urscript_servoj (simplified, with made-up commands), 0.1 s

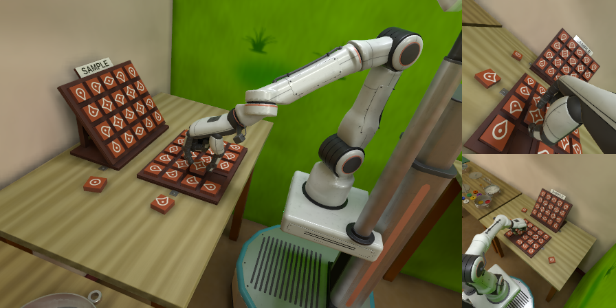R joints -36 -12 131 -57 42 56, 488 206 54, 7 -6 -100, 100 0 7, 26, tips 21 35 176, 21 99 178, 9 64 90, -15 60 80, -31 59 73. Torso joints 327. Base. Camera 229 924 602, 19 -82 -55, -94 -31 14
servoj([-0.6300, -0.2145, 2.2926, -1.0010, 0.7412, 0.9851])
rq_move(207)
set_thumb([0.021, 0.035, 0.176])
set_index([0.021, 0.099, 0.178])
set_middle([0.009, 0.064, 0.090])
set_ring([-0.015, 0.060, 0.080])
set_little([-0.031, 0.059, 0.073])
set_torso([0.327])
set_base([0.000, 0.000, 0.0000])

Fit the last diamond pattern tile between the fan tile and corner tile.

servoj([-0.6410, -0.2102, 2.3012, -1.0351, 0.7465, 1.0274])
rq_move(236)
set_thumb([0.022, 0.046, 0.174])
set_index([0.023, 0.088, 0.176])
set_ring([-0.015, 0.061, 0.080])
set_little([-0.030, 0.059, 0.073])
set_base([0.000, 0.000, -0.0001])
